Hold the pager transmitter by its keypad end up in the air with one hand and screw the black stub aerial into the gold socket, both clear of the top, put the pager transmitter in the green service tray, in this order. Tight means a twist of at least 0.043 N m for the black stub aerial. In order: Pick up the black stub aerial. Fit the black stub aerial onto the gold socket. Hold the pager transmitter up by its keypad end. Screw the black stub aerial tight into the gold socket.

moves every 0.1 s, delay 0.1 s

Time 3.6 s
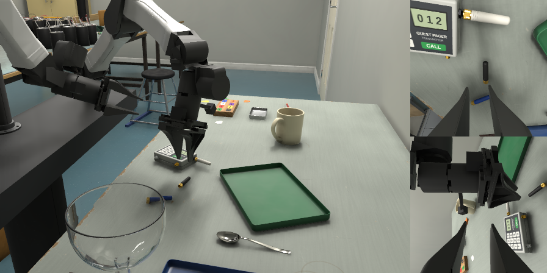C523 R458564460594529515474594477032 L486601445483592466590500456026

L497523482
L497522486500502501500
L497519490
L497514493
L498509496500500500500
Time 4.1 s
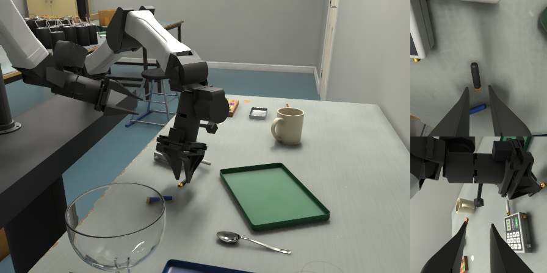C523 R458564460594529515474594477032 L485610438482592466588500453026

L499505497
hold
hold
L500502500
L500501501
hold
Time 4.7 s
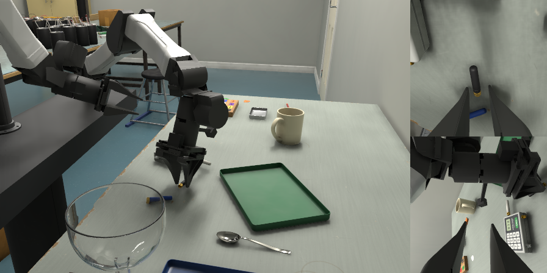C523 R458564460594529515474594477032 L484611437482592466589500454026

L499502501500500500474
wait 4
L497501502
hold
hold
hold
R501501501 L497496502
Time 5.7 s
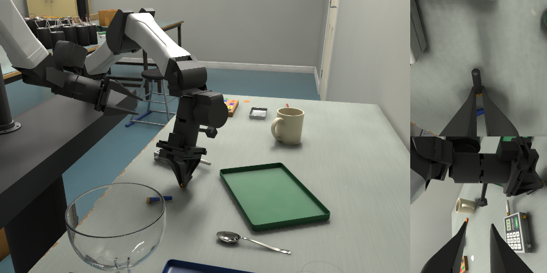C523 R458564460594529515474594477032 L485611437483592465589499454009

R502502502 L497489503
R503504503 L498480503501497502500
R505507504 L499472504500492503500
R506508505 L499472508500481506500
R507508505 L500475514501470508500
